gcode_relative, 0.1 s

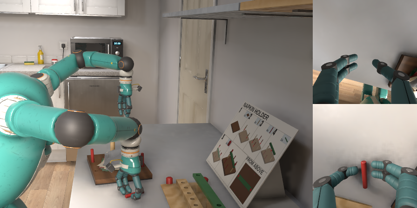R 428 -269 3, 0 0 -100, -42 91 0, 26, tips 0 -22 130, 12 21 131, -12 21 131. L 471 290 144, -1 0 -100, 26 -97 -1, 34, tips 0 26 146, 12 -25 147, -12 -25 146. Base. Camera 295 -1336 559, 19 96 -22, 98 -19 3

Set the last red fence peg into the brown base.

T1 G91 G1 X0.0 Y0.0 Z-0.5 A0.0 B0.0 C0.0 S25.8
T2 G91 G1 X0.0 Y0.0 Z0.0 A0.0 B0.0 C0.0 S34.1
